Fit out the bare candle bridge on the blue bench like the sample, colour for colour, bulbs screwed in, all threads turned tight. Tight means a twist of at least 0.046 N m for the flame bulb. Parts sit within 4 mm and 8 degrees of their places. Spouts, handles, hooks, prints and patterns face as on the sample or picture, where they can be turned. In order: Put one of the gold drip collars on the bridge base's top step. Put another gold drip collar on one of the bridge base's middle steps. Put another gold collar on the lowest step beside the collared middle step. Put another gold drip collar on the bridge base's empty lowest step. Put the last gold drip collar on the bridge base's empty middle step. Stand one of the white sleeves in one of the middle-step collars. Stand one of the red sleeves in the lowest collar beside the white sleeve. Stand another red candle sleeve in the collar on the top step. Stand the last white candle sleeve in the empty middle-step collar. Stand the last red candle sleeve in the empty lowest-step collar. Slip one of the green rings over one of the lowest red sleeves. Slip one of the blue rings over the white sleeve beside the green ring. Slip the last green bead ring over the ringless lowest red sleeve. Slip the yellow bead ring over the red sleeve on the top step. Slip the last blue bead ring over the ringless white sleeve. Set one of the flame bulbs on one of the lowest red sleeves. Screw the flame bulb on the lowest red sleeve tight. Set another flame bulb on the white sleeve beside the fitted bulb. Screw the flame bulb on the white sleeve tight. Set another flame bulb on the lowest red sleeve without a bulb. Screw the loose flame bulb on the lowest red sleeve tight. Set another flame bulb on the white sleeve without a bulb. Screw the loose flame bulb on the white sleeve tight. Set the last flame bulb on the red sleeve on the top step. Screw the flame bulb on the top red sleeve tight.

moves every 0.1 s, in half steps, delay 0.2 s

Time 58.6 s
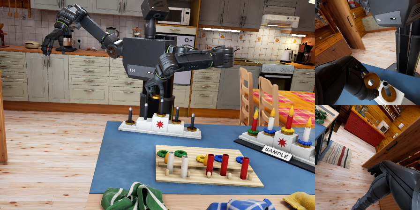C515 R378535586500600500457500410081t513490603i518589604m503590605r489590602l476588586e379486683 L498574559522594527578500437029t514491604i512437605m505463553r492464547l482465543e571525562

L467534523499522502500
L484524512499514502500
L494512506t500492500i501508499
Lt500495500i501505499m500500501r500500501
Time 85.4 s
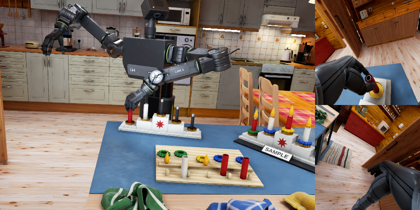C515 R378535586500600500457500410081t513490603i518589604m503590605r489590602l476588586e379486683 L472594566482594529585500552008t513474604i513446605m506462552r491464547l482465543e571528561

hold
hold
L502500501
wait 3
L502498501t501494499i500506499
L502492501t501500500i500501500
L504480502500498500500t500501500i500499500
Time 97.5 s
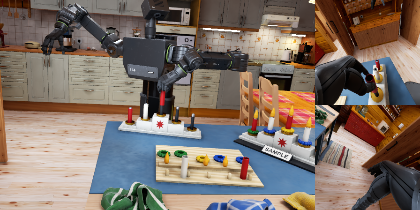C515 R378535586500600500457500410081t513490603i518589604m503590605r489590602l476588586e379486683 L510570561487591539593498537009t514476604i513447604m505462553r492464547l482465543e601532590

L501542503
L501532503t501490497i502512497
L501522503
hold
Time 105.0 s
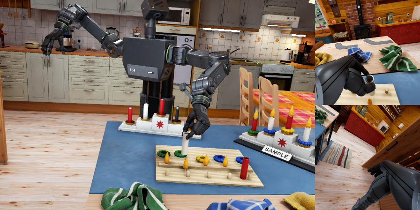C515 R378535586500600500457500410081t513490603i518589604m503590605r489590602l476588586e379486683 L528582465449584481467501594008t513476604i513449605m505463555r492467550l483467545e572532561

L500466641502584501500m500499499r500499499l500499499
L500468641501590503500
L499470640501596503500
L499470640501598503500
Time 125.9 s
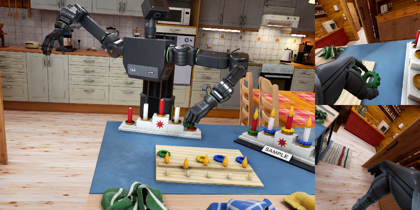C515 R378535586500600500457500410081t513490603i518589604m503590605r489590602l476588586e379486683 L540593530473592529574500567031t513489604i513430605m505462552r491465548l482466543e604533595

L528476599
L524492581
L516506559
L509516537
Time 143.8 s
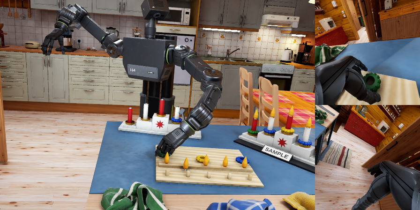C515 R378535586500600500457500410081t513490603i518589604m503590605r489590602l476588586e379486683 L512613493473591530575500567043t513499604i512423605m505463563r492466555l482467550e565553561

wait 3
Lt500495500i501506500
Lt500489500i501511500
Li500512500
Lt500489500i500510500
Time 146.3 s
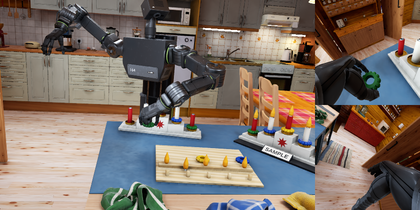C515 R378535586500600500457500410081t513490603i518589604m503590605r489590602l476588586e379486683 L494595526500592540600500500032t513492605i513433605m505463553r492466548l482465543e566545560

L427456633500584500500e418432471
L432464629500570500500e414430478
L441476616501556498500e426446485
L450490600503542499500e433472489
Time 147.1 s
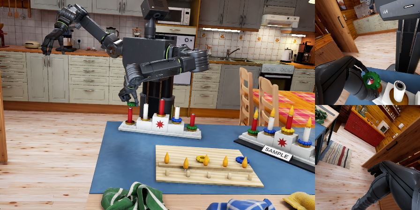C515 R378535586500600500457500410081t513490603i518589604m503590605r489590602l476588586e379486683 L474585562529591529571500430032t513492605i513433605m505462553r492465547l482465543e545530553

hold
hold
hold
hold
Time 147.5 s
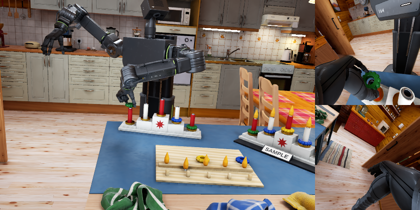C515 R378535586500600500457500410081t513490603i518589604m503590605r489590602l476588586e379486683 L472588566531591527567500425032t513492605i513433605m505462553r492465547l482465543e541531552

hold
L504500502
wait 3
L502502501
L503506504501500503500
L503508504
L503508504
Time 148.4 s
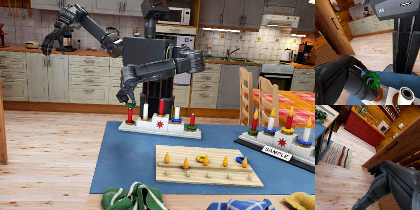C515 R378535586500600500457500410081t513490603i518589604m503590605r489590602l476588586e379486683 L472588566530591527567500425032t513492605i513433605m505462553r492465547l482465543e542531552

L501508503
L501508503
L501508503
L502508501
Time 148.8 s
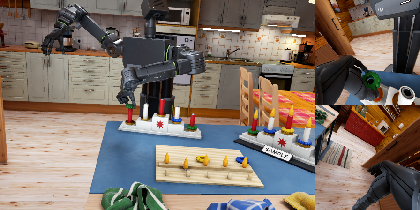C515 R378535586500600500457500410081t513490603i518589604m503590605r489590602l476588586e379486683 L472590566530592527567501425032t513492605i513433605m505462553r492465547l482465543e542532552

L502506501
hold
hold
Lt502491499i500509499r499499499
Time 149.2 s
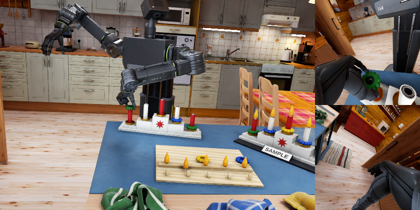C515 R378535586500600500457500410081t513490603i518589604m503590605r489590602l476588586e379486683 L472591566530592527567501425032t513492605i513433605m505462553r492465547l482465543e542533552

hold
hold
L502508501
L502520501
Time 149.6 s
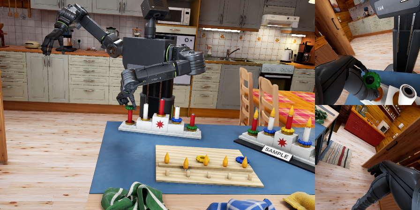C515 R378535586500600500457500410081t513490603i518589604m503590605r489590602l476588586e379486683 L472591566530592527567501425032t515492604i512433605m505462553r491464547l482465543e542533552

L501536503t499491500
L501548503
L502556501e488524500
L504558502
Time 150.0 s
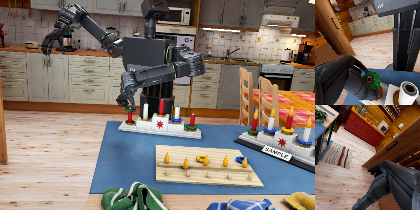C515 R378535586500600500457500410081t513490603i518589604m503590605r489590602l476588586e379486683 L472594566530592527567501425032t515492604i512433605m505462553r491464547l482465543e541534552

L502554501
L502546501
L501534503
L502522501
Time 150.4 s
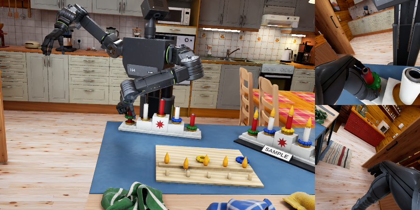C515 R378535586500600500457500410081t513490603i518589604m503590605r489590602l476588586e379486683 L472603566530591527567501425032t514492605i512433605m505462553r491464547l482465543e540538553

L502512501
hold
Lt498491499
hold
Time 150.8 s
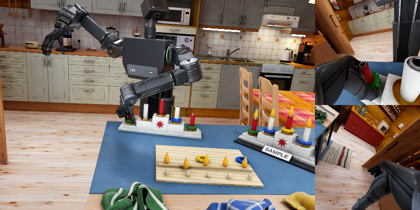C515 R378535586500600500457500410081t513490603i518589604m503590605r489590602l476588586e379486683 L472607566530591527567501425032t514492605i512433605m505462553r491464547l482465543e539541553

hold
L502498501t500495500i501505500
L502494501t501500500i500501500
L504482502500496500500t501501500i500499500
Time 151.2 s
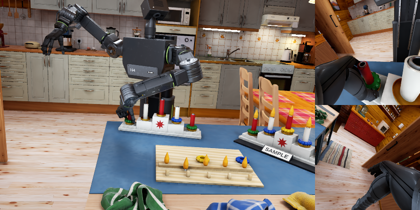C515 R378535586500600500457500410081t513490603i518589604m503590605r489590602l476588586e379486683 L472607566530592527567501425033t512492604i512433605m505462553r491464547l482465543e539541553

L504466502500490500500t501502500i500498500
L505440498500480500500t501502500i500498500e534464500
L510416494500468500500t500503500i500497500e549450502
L521392482500454500500t500505500i500493500m500501504r500501503l500500502
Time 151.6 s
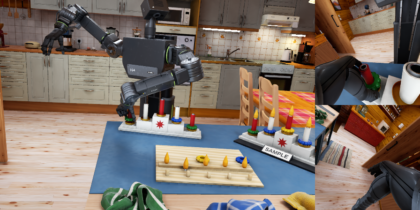C515 R378535586500600500457500410081t513490603i518589604m503590605r489590602l476588586e379486683 L472604566529592528569501427035t513494604i512431605m505462553r491464547l482465543e540540553

L532380470500442500500t499503500m500502506l500501503
L552384451500430500500m500501507r500502506l500502505
L569398435502422501500m500500505r500500504
L584424421502414501500m500500504l500500503e631470553
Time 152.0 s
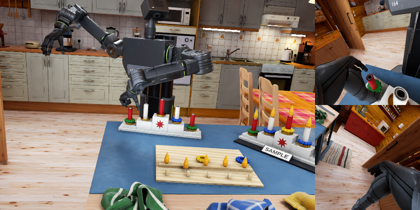C515 R378535586500600500457500410081t513490603i518589604m503590605r489590602l476588586e379486683 L476586562520592534587500450042t513498604i512424605m505464558r491465550l482466546e555530555

L591450413502408501500r500500502l501500501e626480562
L593476414502404501500m500500502l501500501
L592496416500404500500l501500501
L587508420500404500500r500500501l500500501
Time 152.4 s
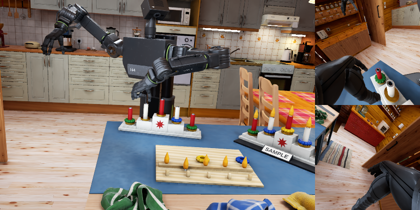C515 R378535586500600500457500410081t513490603i518589604m503590605r489590602l476588586e379486683 L487577551504592540599501490042t513498604i512424605m505464562r491465553l482467548e570526561

L582516424500404500500r500500501l500500501
L578524429500404500500
L576528432500404500500
L575532434500404500500
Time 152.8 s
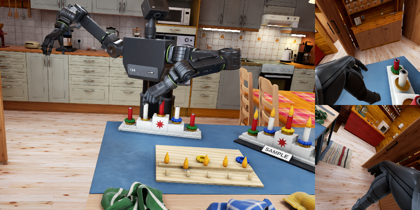C515 R378535586500600500457500410081t513490603i518589604m503590605r489590602l476588586e379486683 L501578536481591536588500547042t513498604i512424605m505463562r491466555l482467550e589528574

L574534436500402500500
L572538435498402499500
L573540433497402501500
L574542431497404501500
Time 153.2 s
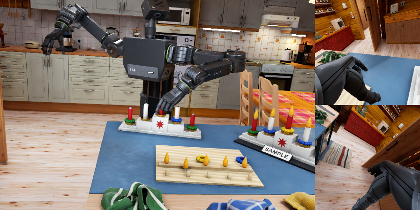C515 R378535586500600500457500410081t513490603i518589604m503590605r489590602l476588586e379486683 L512584525466591522553499585042t513498604i512424605m505463562r491466555l482467550e596531583

L577544426497404501500
L582546421498404499500
Re500500500 L585550414498404499500e480496473
L589552412496408498500
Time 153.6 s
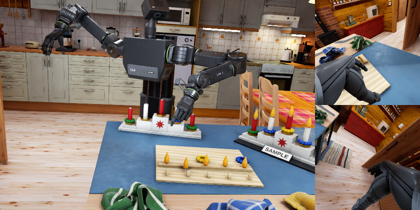C515 R378535586500600500457500410081t513490603i518589604m503590605r489590602l476588586e379486683 L524591513459591503504499600042t513498604i512424605m505463562r491466555l482467550e598533585

L588552409496414498500
L586552413497424496500
L580550421497436496500
L567544432497448496500
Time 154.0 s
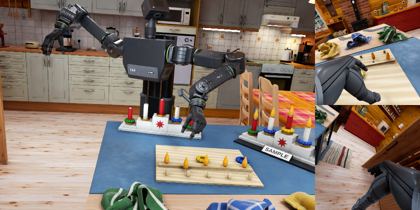C515 R378535586500600500457500410081t513490603i518589604m503590605r489590602l476588586e379486683 L537599499462591484459499591042t513498604i512424605m505463562r491466555l482467550e593533579

L556538444499460497500
L541530459499470497500
L530524471499478497500
L516514484
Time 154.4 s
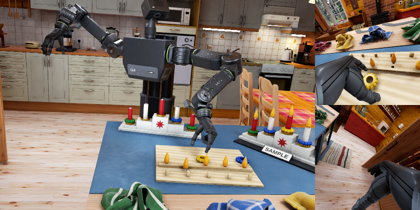C515 R378535586500600500457500410081t513490603i518589604m503590605r489590602l476588586e379486683 L546605489467591475439500580042t513498604i512424605m505463562r491466555l482467550e589534574

hold
hold
hold
hold
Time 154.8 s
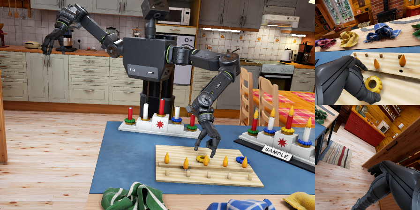C515 R378535586500600500457500410081t513490603i518589604m503590605r489590602l476588586e379486683 L549608486470591473434500575042t513498604i512424605m505463562r491466555l482467550e586535572

hold
hold
L498498504
hold
hold
L499498502
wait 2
L499514502499500502500
L499530502e486504488
L501538503
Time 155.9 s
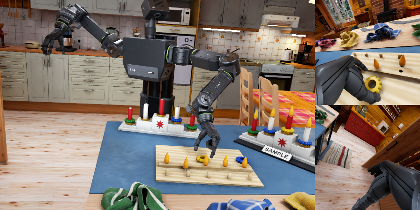C515 R378535586500600500457500410081t513490603i518589604m503590605r489590602l476588586e379486683 L549608486470592473434501575042t513498604i512424605m505463562r491466555l482467550e586535571

L501536503
L501524503
hold
hold
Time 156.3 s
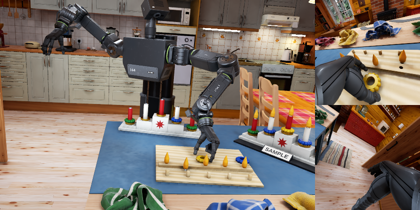C515 R378535586500600500457500410081t513490603i518589604m503590605r489590602l476588586e379486683 L549614486470591473434500575042t513498604i512424605m505463562r491466555l482467550e584536570

hold
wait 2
Lt499494500i500506500
Lt499489500i500512500
Lt499488500i500512500
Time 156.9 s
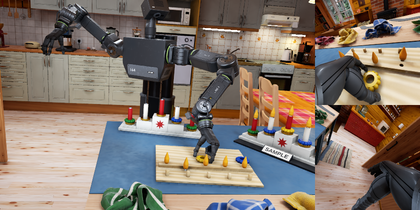C515 R378535586500600500457500410081t513490603i518589604m503590605r489590602l476588586e379486683 L549614486469591473434500575042t513498604i512424605m505463562r491466555l482467550e584536570

Lt499489500i500505500
Lt499500500
Lt500496500i501506500m500500499
Lt500493500i501510499m500500497r500500498l501500498
Lt500492500
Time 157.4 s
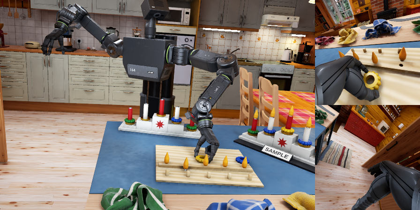C515 R378535586500600500457500410081t513490603i518589604m503590605r489590602l476588586e379486683 L549614486469591473434500575033t513493605i512432605m505463562r491466555l482467550e584536570

L499492502t500490499i501510499m500500497r500500498
L499474502m500500497r500500498l501500498
L492454514t500489499r500500498
L483434536
L468422562t500490500m500500497r500500498l500500498
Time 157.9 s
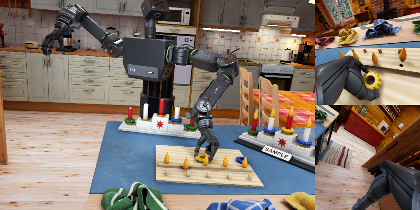C515 R378535586500600500457500410081t513490603i518589604m503590605r489590602l476588586e379486683 L549613486470591473434500575031t513492604i513433605m505463558r491466552l483467547e585535571

L456418590
L444418606502500501500
L438422619m500500498r500499498l500499498
L436424622502506501500
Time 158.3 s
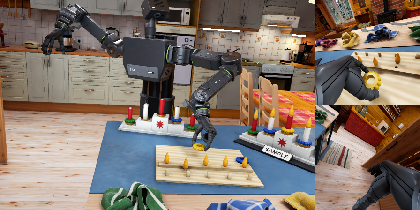C515 R378535586500600500457500410081t513490603i518589604m503590605r489590602l476588586e379486683 L545603494470591472433501575031t513492605i513433605m505463555r492466550l482467546e590533575

L436426625500516500500
L438430621500538500500m500499499r500499498l500499499
L442436614500564500500
L450444600502584501500
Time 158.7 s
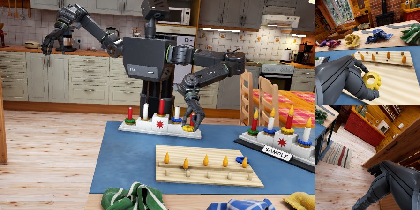C515 R378535586500600500457500410081t513490603i518589604m503590605r489590602l476588586e379486683 L534590514468591474437500577031t513492605i513433605m505463553r492465549l482466544e597533584

L457452588502596501500
L462460575500602500500e536524576
L464464567499604502500
L465466560498604504500
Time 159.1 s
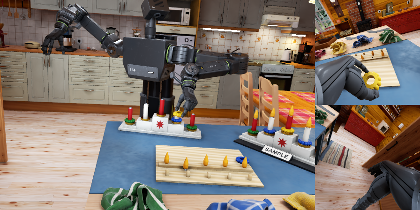C515 R378535586500600500457500410081t513490603i518589604m503590605r489590602l476588586e379486683 L526582530461592490474499597032t513492605i513433605m505462553r492464547l482465543e604535595

L464466558498604504500
L465466556498604504500
L463468560500606504500
L461468563500602504500
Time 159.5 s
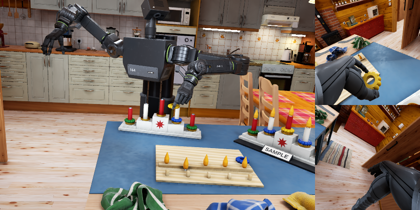C515 R378535586500600500457500410081t513490603i518589604m503590605r489590602l476588586e379486683 L521578539461592510522499598032t513492605i513433605m505462553r492464547l482465543e606537600

L458470568501598503500
L456476572501588503500
L459484571501576503500
L464496562501560503500
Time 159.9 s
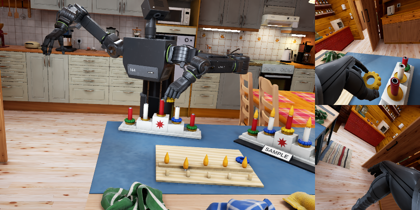C515 R378535586500600500457500410081t513490603i518589604m503590605r489590602l476588586e379486683 L516573549471591528569499572032t513492605i513433605m505462553r492464547l482465543e605535598

L474508547501544503500
L484514530499528502500
L491512516500516500500
hold
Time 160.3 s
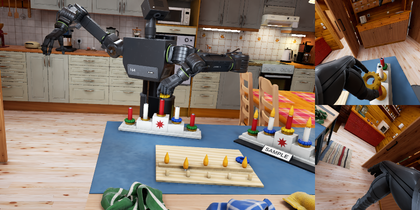C515 R378535586500600500457500410081t513490603i518589604m503590605r489590602l476588586e379486683 L511572559482591537590500544032t513492605i513433605m505462553r492464547l482465543e602533592

hold
hold
Lt501490499
hold
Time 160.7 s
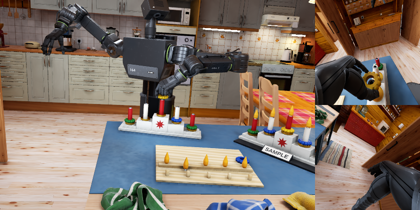C515 R378535586500600500457500410081t513490603i518589604m503590605r489590602l476588586e379486683 L510574560485591538593500537032t513492605i513433605m505462553r492464547l482465543e601533590

hold
L497502501499500502500
L497506501
L497508501
L500508500
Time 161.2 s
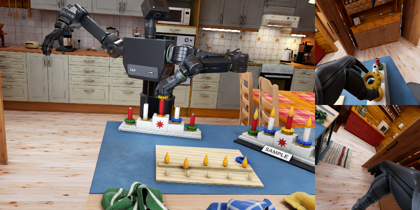C515 R378535586500600500457500410081t513490603i518589604m503590605r489590602l476588586e379486683 L510574560485591538593500537032t513492605i513433605m505462553r492464547l482465543e601533590

L502508501
L501508503
L501508503
L499508502
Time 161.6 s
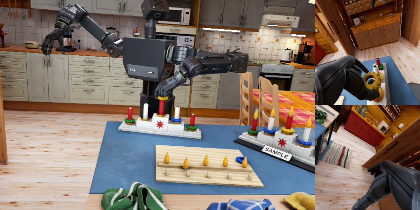C515 R378535586500600500457500410081t513490603i518589604m503590605r489590602l476588586e379486683 L509575560484591538593500537032t513492605i513433605m505462553r492464547l482465543e601533590

hold
hold
hold
L501498503
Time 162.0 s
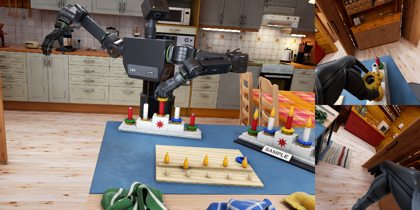C515 R378535586500600500457500410081t513490603i518589604m503590605r489590602l476588586e379486683 L509577560484591538593500537032t513492605i513433605m505462553r492464547l482465543e601533590

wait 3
L501508503
L501520503
L501536503
L501548503
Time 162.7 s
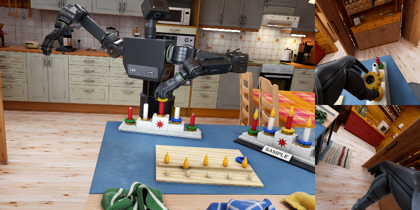C515 R378535586500600500457500410081t513490603i518589604m503590605r489590602l476588586e379486683 L509577560484591538593500537032t513492605i513433605m505462553r492464547l482465543e601533590

L501556503
L501558503
L501554503
L501546503
